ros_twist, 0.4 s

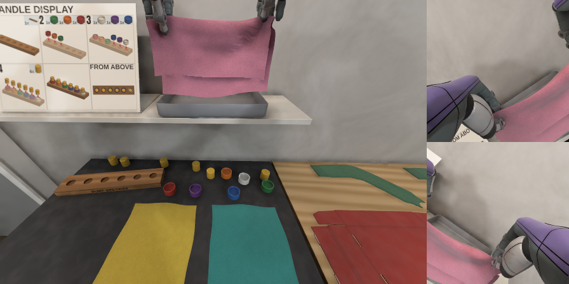R 518 -93 579, 25 0 -97, 97 0 25, 0, tips 16 44 122, 18 56 125, 4 48 125, -12 47 122. L 519 93 561, 25 0 -97, -97 0 -25, 1, tips 16 -40 122, 21 -55 124, 4 -58 124, -13 -54 122. Base. Head 0 35. Camera 172 0 536, 82 0 -57, 0 -100 0

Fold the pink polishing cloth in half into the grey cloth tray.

right_twist: {linear: {x: 0.077, y: -0.004, z: -0.013}, angular: {x: 0.00, y: 0.11, z: 0.00}}
right_gripper: {position: 0.000}
right_thumb: {thumb_x: 0.000, thumb_y: 0.000, thumb_z: 0.000}
right_index: {index_x: 0.000, index_y: 0.000, index_z: 0.000}
right_middle: {middle_x: 0.000, middle_y: 0.000, middle_z: 0.000}
right_ring: {ring_x: 0.000, ring_y: 0.000, ring_z: 0.000}
left_twist: {linear: {x: 0.078, y: -0.002, z: -0.016}, angular: {x: 0.00, y: 0.12, z: -0.01}}
left_gripper: {position: 0.000}
left_thumb: {thumb_x: 0.000, thumb_y: 0.000, thumb_z: 0.000}
left_index: {index_x: 0.000, index_y: 0.000, index_z: 0.000}
left_middle: {middle_x: 0.000, middle_y: 0.000, middle_z: 0.000}
left_ring: {ring_x: 0.000, ring_y: 0.000, ring_z: 0.000}
cmd_vel: {linear: {x: 0.000, y: 0.000}, angular: {z: 0.000}}
head: {pan: 0.00, tilt: 0.00}
